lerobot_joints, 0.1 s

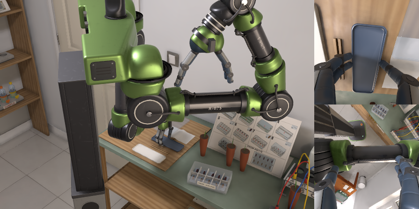R joints 4 80 131 3 109 -2, 245 -236 1645, 0 0 -100, 100 0 0, 126, tips 0 -75 146, 12 74 147, -12 74 147. L joints 52 -14 93 14 -40 161, 306 474 880, 2 -3 -100, 76 65 -1, 61, tips 0 38 145, 12 -40 146, -12 -40 147. Torso joints 842. Base. Camera -67 -1083 2128, 17 83 -54, 98 -21 0
{"right_j1.pos": 3.9, "right_j2.pos": 79.9, "right_j3.pos": 131.0, "right_j4.pos": 2.7, "right_j5.pos": 109.1, "right_j6.pos": -2.1, "right_grip.pos": 100, "right_thumb_x.pos": 0.0, "right_thumb_y.pos": -74.9, "right_thumb_z.pos": 145.6, "right_index_x.pos": 11.5, "right_index_y.pos": 73.6, "right_index_z.pos": 146.7, "right_middle_x.pos": -11.5, "right_middle_y.pos": 73.6, "right_middle_z.pos": 146.7, "left_j1.pos": 52.3, "left_j2.pos": -14.4, "left_j3.pos": 92.7, "left_j4.pos": 14.1, "left_j5.pos": -40.4, "left_j6.pos": 161.4, "left_grip.pos": 48, "left_thumb_x.pos": 0.0, "left_thumb_y.pos": 37.9, "left_thumb_z.pos": 144.8, "left_index_x.pos": 11.5, "left_index_y.pos": -39.7, "left_index_z.pos": 146.4, "left_middle_x.pos": -11.5, "left_middle_y.pos": -39.8, "left_middle_z.pos": 146.6, "t1.pos": 841.7, "forward.pos": 0.0, "left.pos": 0.0, "turn_left.pos": 0.0}

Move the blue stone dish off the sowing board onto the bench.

{"right_j1.pos": 3.9, "right_j2.pos": 79.9, "right_j3.pos": 131.0, "right_j4.pos": 2.6, "right_j5.pos": 109.1, "right_j6.pos": -2.1, "right_grip.pos": 100, "right_thumb_x.pos": 0.0, "right_thumb_y.pos": -74.8, "right_thumb_z.pos": 145.6, "right_index_x.pos": 11.5, "right_index_y.pos": 73.6, "right_index_z.pos": 146.8, "right_middle_x.pos": -11.5, "right_middle_y.pos": 73.6, "right_middle_z.pos": 146.8, "left_j1.pos": 52.1, "left_j2.pos": -14.5, "left_j3.pos": 92.7, "left_j4.pos": 13.8, "left_j5.pos": -40.1, "left_j6.pos": 161.7, "left_grip.pos": 36, "left_thumb_x.pos": 0.0, "left_thumb_y.pos": 23.0, "left_thumb_z.pos": 142.1, "left_index_x.pos": 11.5, "left_index_y.pos": -25.2, "left_index_z.pos": 144.6, "left_middle_x.pos": -11.5, "left_middle_y.pos": -26.9, "left_middle_z.pos": 144.4, "t1.pos": 841.7, "forward.pos": 0.0, "left.pos": 0.2, "turn_left.pos": 0.0}
